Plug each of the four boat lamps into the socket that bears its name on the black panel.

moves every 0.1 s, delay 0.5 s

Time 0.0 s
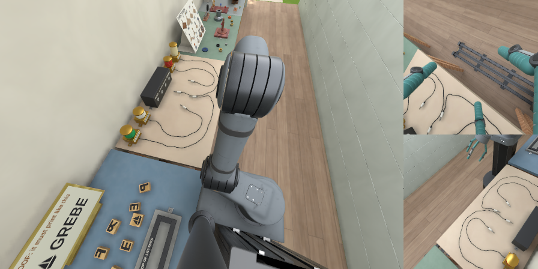C563 R559620381539578549583493445128e519540293

hold
B501500503
B505500509
B511500518
B516500527
B521499536
B526499545
B531498552
B535496558
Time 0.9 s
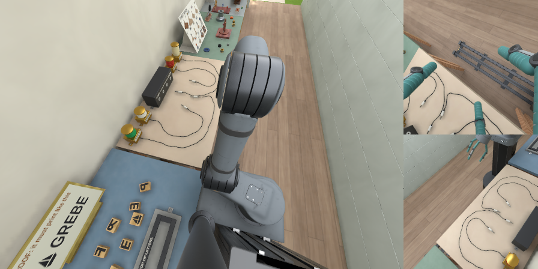C563 R559620381539578549583493445128e519540293

B539494564
B542491569
B545488574
B547485577
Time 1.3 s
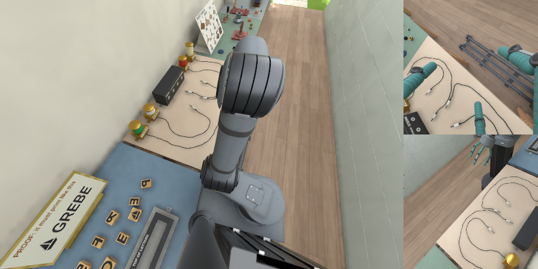C563 R559620381540578549583493445128e520540292

B547482578
B546479580
B545476580
B543474579
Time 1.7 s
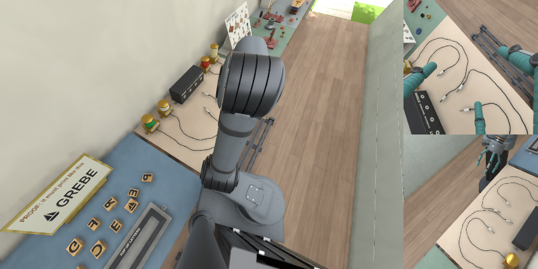C563 R559620381540578549583492445128e519540293

B540472577
B535471573
B531472568
B527473563
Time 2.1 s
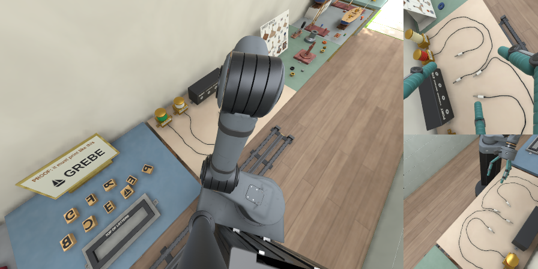C563 R559620381540578549583492445128e519540292

B523474558
B519476552
B514480543
B511484535
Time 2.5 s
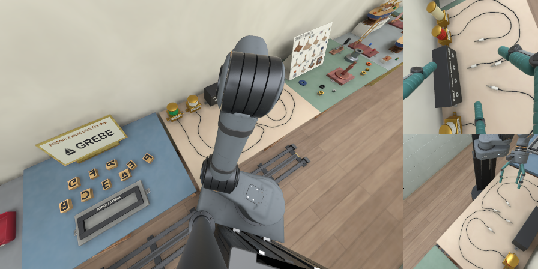C563 R559620381540578549583492445128e518540292

B508488527
B505491518
B503495509
hold
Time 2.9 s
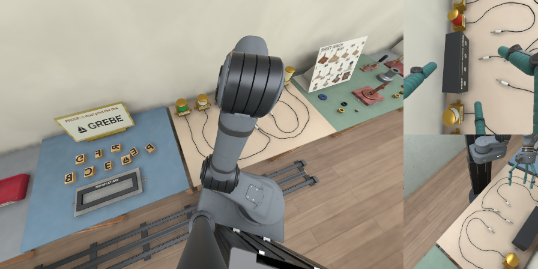C563 R559620381540578549583493445128e519540293

hold
hold
hold
hold
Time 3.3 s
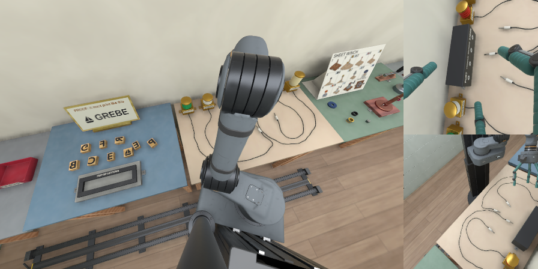C563 R559620381540578549583493445128e519540293

hold
hold
R501501500500500500493
R507508499500498502500
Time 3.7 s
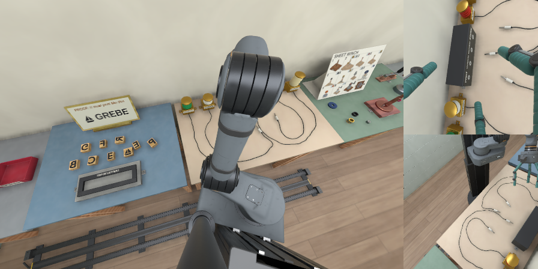C563 R559620381539578549583493445128e519540293

R513515499499496504478
R519521499499494505500
R522524499500493505500
R522523499500493505468
R517518499500494504500
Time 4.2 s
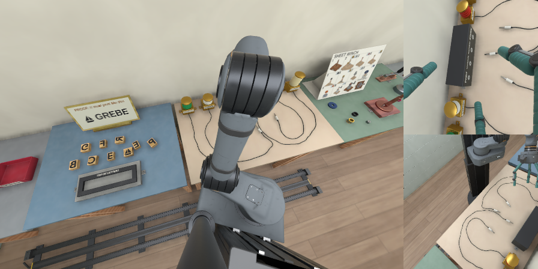C563 R560621381538578549584493446128e520540293

R514514499500496503500
R512513498499496504500
R510512498499496504500
R511512499500496503500
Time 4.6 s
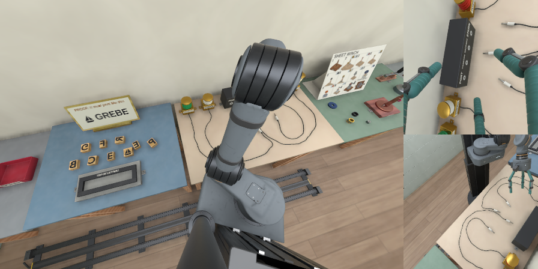C563 R567630381529581551588498453110e526539297

R510513499500496503485
R511515499500496504500
R514517498499495505500
R516518498499494505500
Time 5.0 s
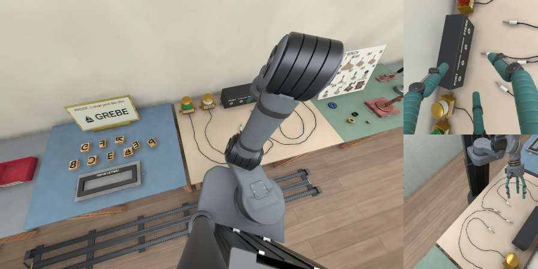C563 R574637380521583552591502459090e541537301

R515517498500495505482
R513517499500495505500
R512518499500494505500e541512504
R511518499500494505500
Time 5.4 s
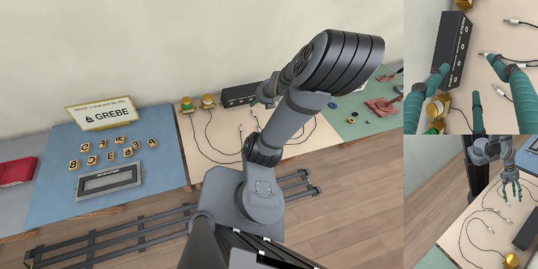C563 R580644380514584553594507465078e561538304

R511519499500494505500
R513523499500494505488
R516534502499492507500
R516543506499491508490
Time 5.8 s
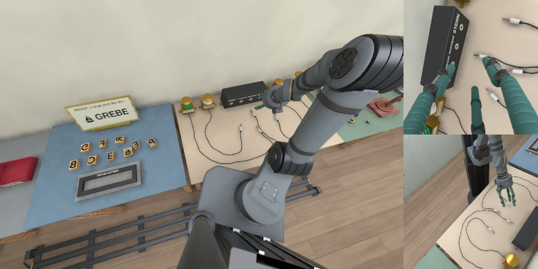C563 R587651380505585553595512473060e580541307

R509546510499493507500
R502541513500495504500
R497530512500497502500
R497519509500498501500
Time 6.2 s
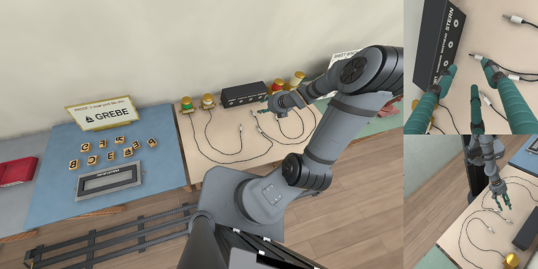C563 R593660380495585552596518480053e589546311

R499508505
hold
hold
hold
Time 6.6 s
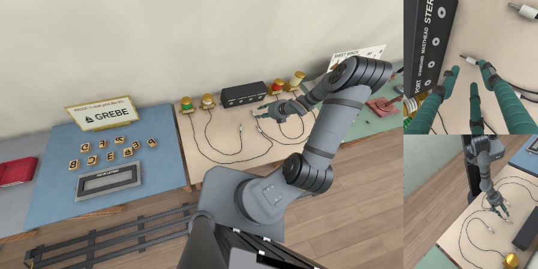C563 R595679384482585550596526490046e601561325

R500507505500500500491
R499514510500499500483
R498518513
R497518513
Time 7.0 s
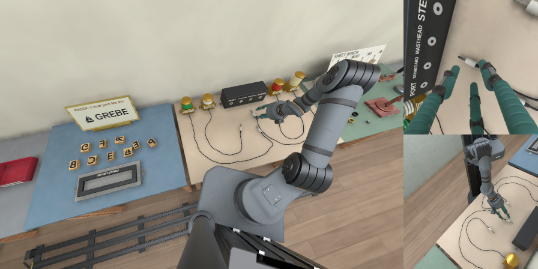C563 R595682386481585549596527491046e602566329

R498515510501500499500
R498510506501500499471
R499505503
R500502501
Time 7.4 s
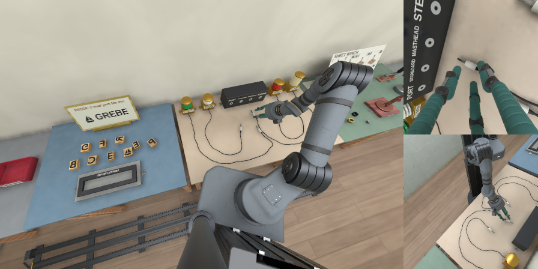C563 R594687390480585549596527492032e602571333

hold
hold
R500490501
R501479502500502500500
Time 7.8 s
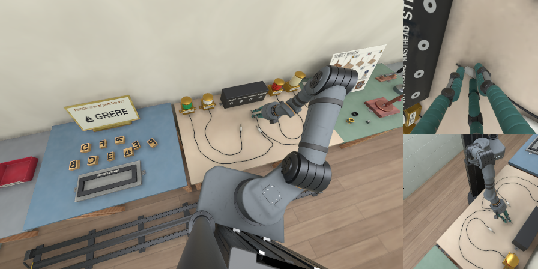C563 R593692393481585550596526492020e602575336

R502472502500505500500
R503473504500507500500
R502487510500506500500
R500503515500504500500
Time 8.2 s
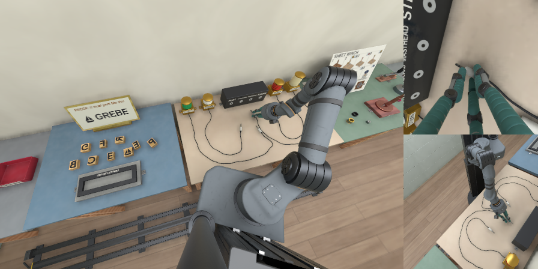C563 R593692393481585550596526492019e602575336

R499506512
R500502504500501500500
hold
hold
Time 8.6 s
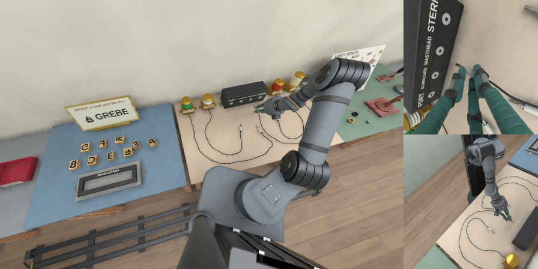C563 R595681395485584552595526485019e599567332

R500500502
R498500507
R496500512
R496500516
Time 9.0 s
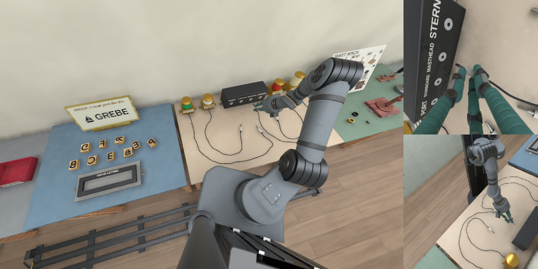C563 R594682398486585552595526482019e597568334

R496500517
R496499516
R497499513
R497499510
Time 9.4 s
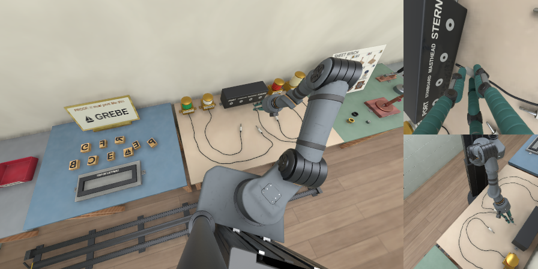C563 R593682401486584552595527482019e596569336

R498500509
R499500505500501500500
hold
hold
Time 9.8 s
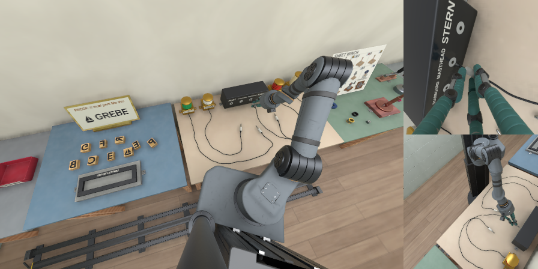C563 R592682407486585552595526482019e594570340

hold
hold
hold
R498501505
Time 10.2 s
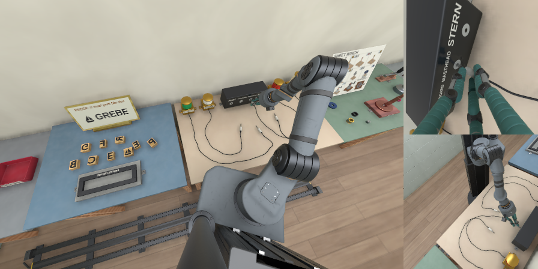C563 R591682410487584552595527481019e593571341

R497501510
R498501508
R499501504
hold
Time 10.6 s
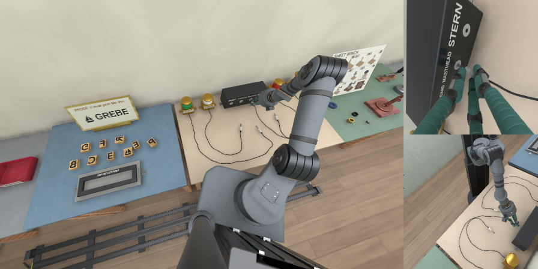C563 R591682410487584552595527481019e593571341

hold
R500501500500500500510
R500501500500500500506
hold
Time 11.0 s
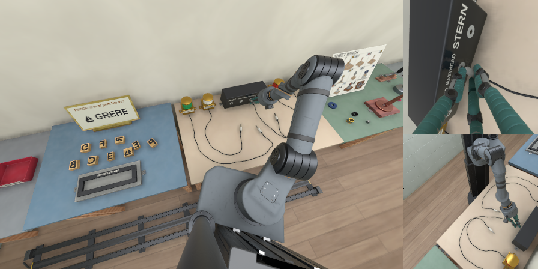C563 R590682412487584552595526481019e592571343

hold
R499501500502499501500
R500501497508499503500
R503501493512500503500
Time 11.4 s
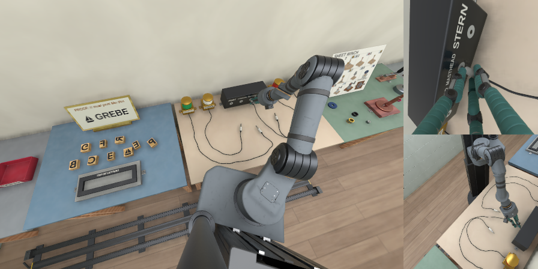C563 R590682412487584552595527482020e592571343

R505501491514500503500e517515482
R504501493515500504500
R502501494515500504500
R502501496513500503500
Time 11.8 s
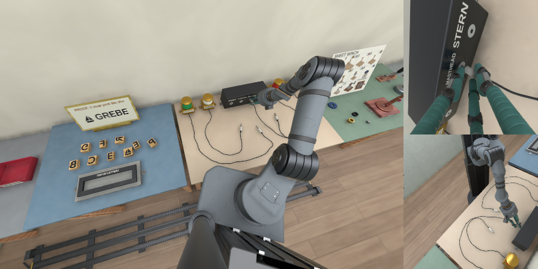C563 R590682412484581556594530484025e594573340

R501501498507499502500
hold
hold
R500500500500500500475
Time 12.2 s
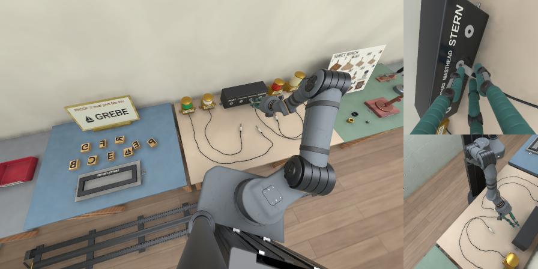C563 R591683409480566572592537491025e601580335

hold
hold
hold
hold
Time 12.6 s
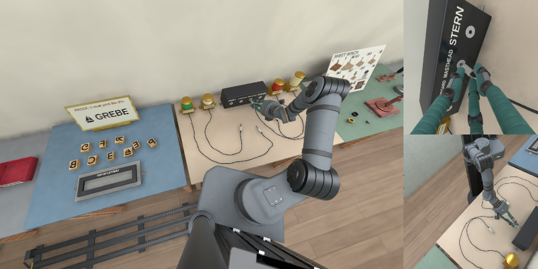C563 R591683408478561576592539494025e603583334

hold
hold
hold
R500500502
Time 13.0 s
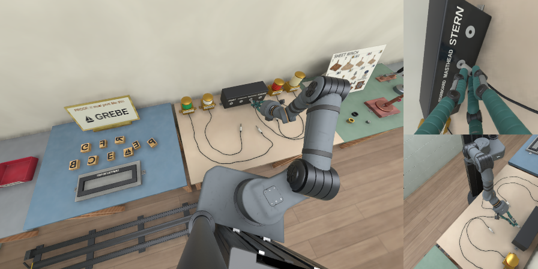C563 R591683408478561576592539495011e603583334

R499500505
R498500509
R497500513
R496501515
R496501519
R497501515
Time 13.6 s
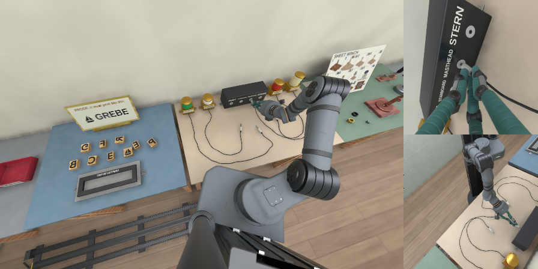C563 R591683408478561576592539494010e603583334

R497500514
hold
hold
R497500517
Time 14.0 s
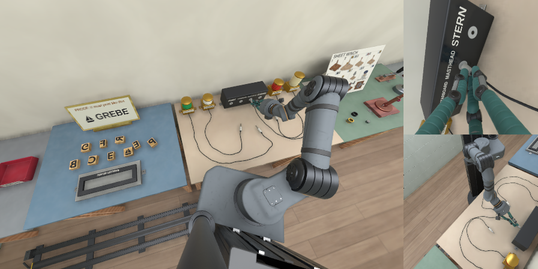C563 R591683412478562576592539494010e602583336

R496500519502500500500
hold
hold
R498501512
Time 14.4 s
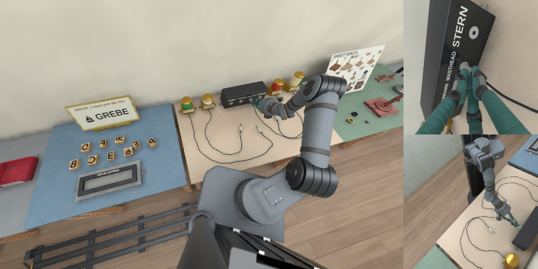C563 R590683412478563575592539494010e601583337

R499501506
R500501502
R501501499
hold
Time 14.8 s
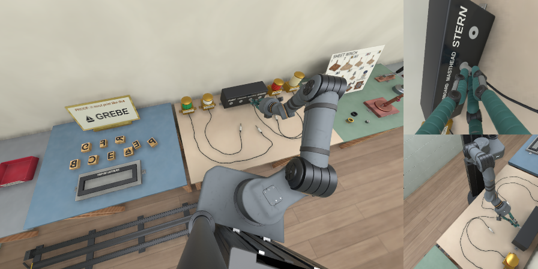C563 R590683413478563574592540493010e601583338

hold
R501501499499500500510
hold
R501501499500501500500
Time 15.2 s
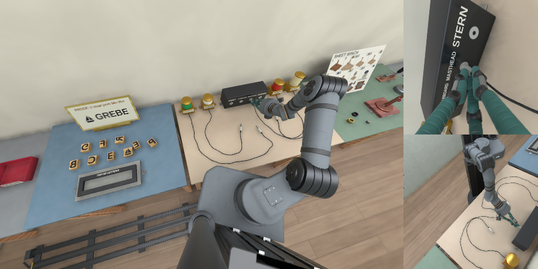C563 R591683411478562576592539494010e602583336

hold
hold
hold
hold
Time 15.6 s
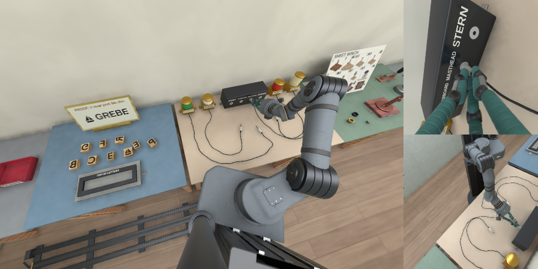C563 R591683411478561576592540494012e602583335

R501492494496500499505
R503483485493499498513
R506482470490498497500
R508487456488497497510
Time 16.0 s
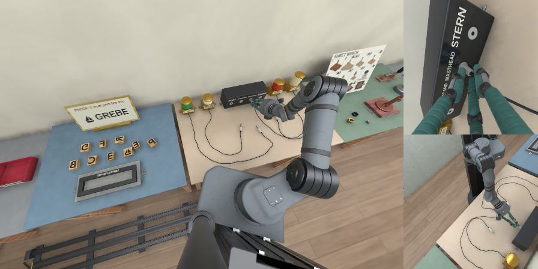C563 R591683411479561576592540494020e602583335

R509496449489495497500
R508505447491494497504
R508510445492494497500
R507510445492494498505
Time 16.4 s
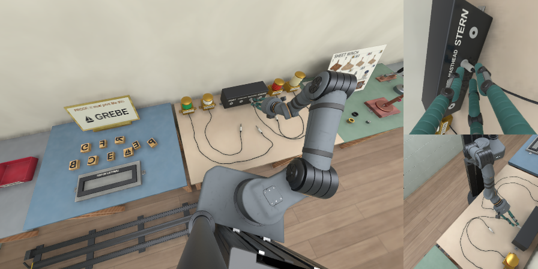C563 R592678406480567571593537492031e601577333

R507509446492494498500
R507509449492494498500
R504508460493495498500
R503505473495497499500
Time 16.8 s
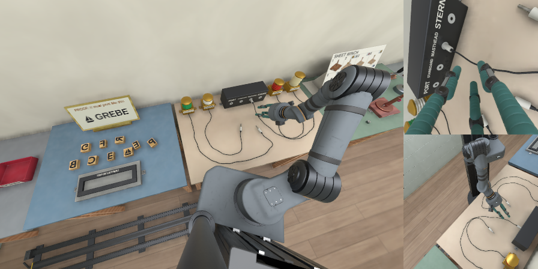C563 R596678384479578559595530493040e604566323

R501503486
hold
hold
hold
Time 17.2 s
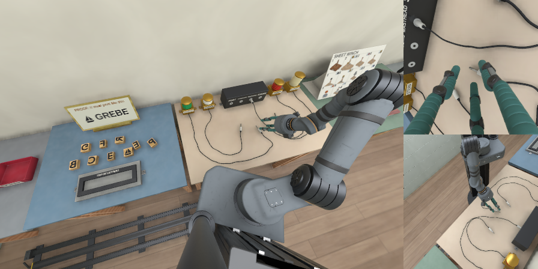C563 R600682360478585548597526498045e611562313

R499507502500498500492
R498514505500497500484
R497518507500497500500
R496518507500497499500
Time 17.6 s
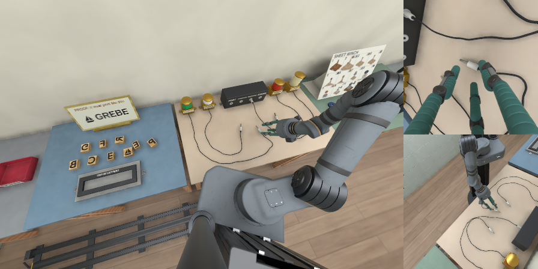C563 R600682356478586546597526498045e612562312

R497514506
R498510504500500500471
R499506502
hold
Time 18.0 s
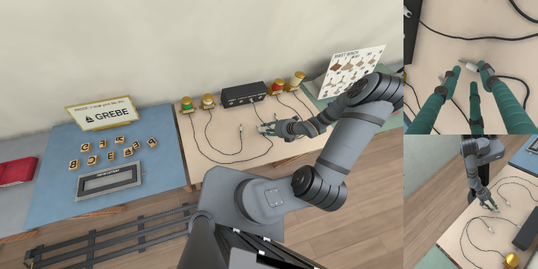C563 R600687358476586545597526501038e613565314

hold
R498493504
R496484508500501500500
R491474513500503500500
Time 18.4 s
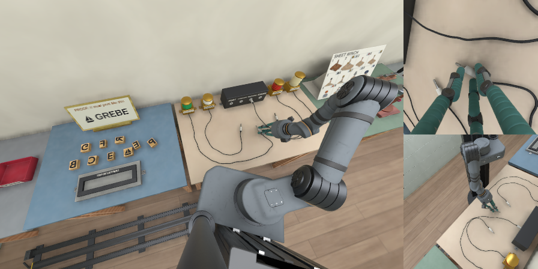C563 R598692360476586544597525503022e613571319

R487470519500505500500
R482475528500506500500
R477485535500507500500
R475495539500507500500
